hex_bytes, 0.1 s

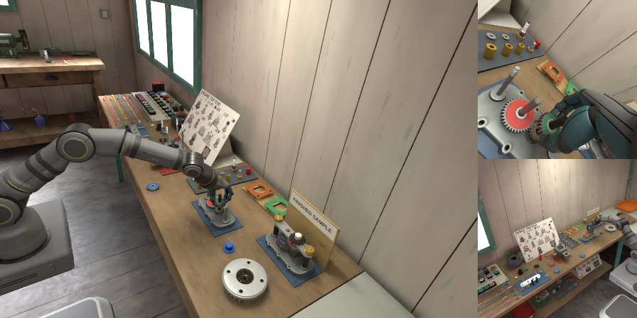R -16 642 782, 2 100 -2, 86 -1 51, 33, tips 13 16 105, 20 62 106, 6 61 105. Base. Camera 726, 4 51 86, 100 -8 0

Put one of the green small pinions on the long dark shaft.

80080282B800800800C67800800800800800800800800800800800800
